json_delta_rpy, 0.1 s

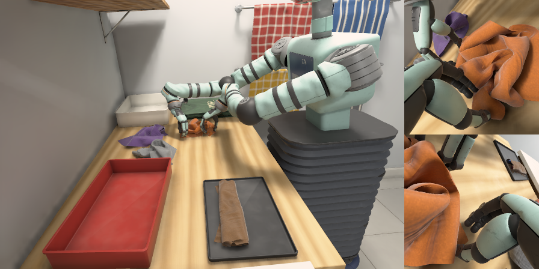R 569 -164 801, 7 0 -100, -42 91 -3, 30, tips 13 18 105, 18 61 106, 3 60 105. L 439 -169 804, 0 0 -100, -100 -6 0, 30, tips 13 -18 104, 18 -61 105, 4 -60 105. Base. Camera 522 838 1258, -4 -90 -43, -100 7 -5

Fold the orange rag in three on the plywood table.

{"right": {"position": {"x": -0.4, "y": -2.1, "z": -1.2}}, "left": {"position": {"x": -0.1, "y": 0.3, "z": -2.7}}}
